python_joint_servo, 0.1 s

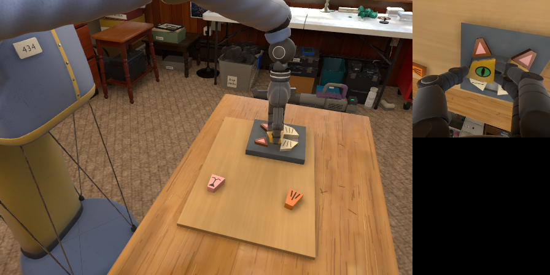R joints 106 -8 -119 73 -74 17 74, 822 177 841, 8 -18 -98, -10 98 -19, 53, tips 0 -38 176, 15 37 178, -15 38 178. Torso joints 608. Base. Camera 832 -646 1393, -24 78 -58, 96 29 0
arm.servo_j([1.848, -0.147, -2.082, 1.282, -1.286, 0.300, 1.287])
arm.gripper.move(0.053)
arm.move_thumb(0.000, -0.038, 0.176)
arm.move_index(0.015, 0.037, 0.178)
arm.move_middle(-0.015, 0.038, 0.178)
torso.move(0.608)
base.move(0.000, 0.000, 0.000)

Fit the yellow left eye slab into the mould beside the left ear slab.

arm.servo_j([1.846, -0.143, -2.083, 1.286, -1.284, 0.295, 1.289])
arm.gripper.move(0.038)
arm.move_thumb(0.000, -0.029, 0.175)
arm.move_index(0.015, 0.030, 0.177)
arm.move_middle(-0.015, 0.030, 0.177)
